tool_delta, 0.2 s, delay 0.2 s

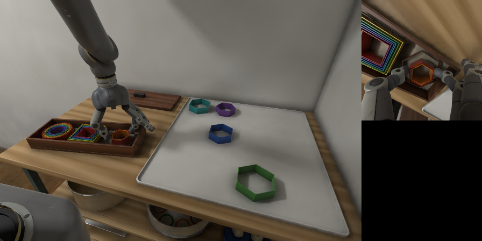R -222 410 584, 3 100 0, 93 -2 37, 60, tips 0 -43 176, 30 103 173, 0 41 178, -30 109 170. Base. Camera 458, -1 53 85, 100 2 0

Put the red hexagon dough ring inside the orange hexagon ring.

R500500500500500500508t500496500i500501499m500503500r500498501 B500500500
